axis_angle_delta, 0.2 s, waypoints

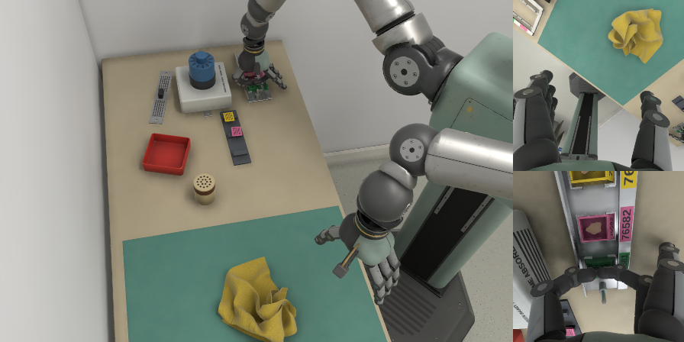R 67 -689 13, -2 1 -100, -81 58 2, 0, tips 0 -12 123, 23 90 139, 0 6 125, -23 94 137. L 479 -79 274, 0 0 -100, 0 -100 0, 126, tips 0 76 145, 23 -74 147, 0 -74 147, -23 -74 147. Base. Camera 909 22 1101, -45 -36 -81, -67 74 4

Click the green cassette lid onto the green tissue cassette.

right position: 0.0 0.2 -0.2; rotation: 0.92 0.37 0.09 0.6; gripper: 1.0; thumb: 0.0 -0.5 0.5; index: 0.0 0.5 -0.4; middle: 0.0 0.7 0.5; ring: 0.0 0.4 -0.4
left position: 0.0 -0.2 0.0
base: 0.0 0.0 0.0
